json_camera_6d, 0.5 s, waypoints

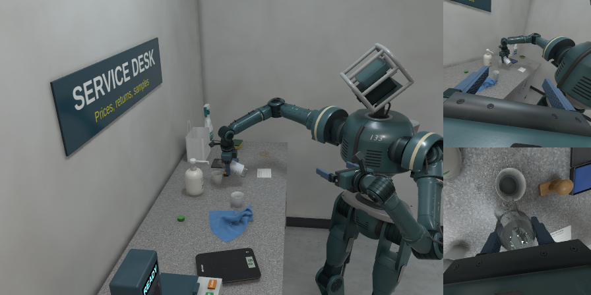R 40 107 1959, 9 83 55, 19 -56 81, 56. L 377 69 1297, -37 -25 89, 93 -14 34, 110. Camera 958, -4 -92 -39
{"right": {"position": [0.040, 0.107, 1.959], "rotation": [-0.977, -0.036, 0.211, 0.195, -0.558, 0.806], "gripper": 0.056}, "left": {"position": [0.377, 0.069, 1.297], "rotation": [-0.044, -0.958, -0.285, 0.928, -0.145, 0.344], "gripper": 0.110}}

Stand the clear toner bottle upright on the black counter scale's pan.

{"right": {"position": [0.020, 0.109, 1.777], "rotation": [-0.932, -0.295, -0.212, -0.036, -0.507, 0.861], "gripper": 0.048}, "left": {"position": [0.378, 0.070, 1.297], "rotation": [-0.044, -0.957, -0.285, 0.928, -0.145, 0.344], "gripper": 0.110}}
